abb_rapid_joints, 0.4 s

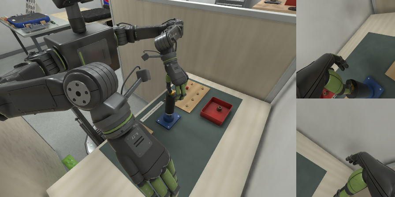R joints 108 36 -90 66 -100 74 -148, 653 -247 309, 0 0 -100, 100 0 0, 96, tips 15 -12 123, 21 106 124, 4 106 125, -13 107 122, -28 104 102. L joints 96 42 -85 112 68 -73 54, 502 93 215, 1 -1 -100, -94 33 -1, 37, tips 15 -27 118, 24 -78 125, 6 -78 125, -10 -40 66, -21 -39 59. Torso joints 327. Base. Camera 739 -344 645, -49 55 -68, 77 64 -3
T_ROB_R: MoveAbsJ [108.1,35.9,-90.1,66.2,-99.8,73.7,-148.3], vmax, fine, tool0;
T_ROB_R: g_MoveTo 96.0;
T_ROB_R: Set_thumb [14.9,-12.0,123.1];
T_ROB_R: Set_index [21.1,105.7,124.2];
T_ROB_R: Set_middle [3.9,106.3,125.3];
T_ROB_R: Set_ring [-12.6,106.7,121.6];
T_ROB_R: Set_little [-28.2,104.4,102.2];
T_ROB_L: MoveAbsJ [96.1,41.6,-84.5,111.8,67.9,-73.5,54.3], vmax, fine, tool0;
T_ROB_L: g_MoveTo 36.6;
T_ROB_L: Set_thumb [15.0,-26.8,118.5];
T_ROB_L: Set_index [23.9,-78.3,125.1];
T_ROB_L: Set_middle [6.3,-78.5,125.0];
T_ROB_L: Set_ring [-10.0,-40.0,65.8];
T_ROB_L: Set_little [-21.0,-38.9,59.4];
Set_torso [327.1];
Set_base [0.0,0.0,0.0];

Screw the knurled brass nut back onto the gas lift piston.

T_ROB_R: MoveAbsJ [108.1,35.7,-90.1,65.6,-99.7,73.6,-148.6], vmax, fine, tool0;
T_ROB_L: MoveAbsJ [96.8,43.5,-85.6,117.5,65.0,-79.9,66.4], vmax, fine, tool0;
T_ROB_L: g_MoveTo 44.2;
T_ROB_L: Set_thumb [15.1,-16.1,124.2];
T_ROB_L: Set_index [23.9,-74.0,125.1];
T_ROB_L: Set_middle [6.3,-74.2,125.0];
T_ROB_L: Set_ring [-10.1,-40.5,64.9];
T_ROB_L: Set_little [-20.6,-38.9,59.5];
Set_base [-0.1,0.1,0.1];
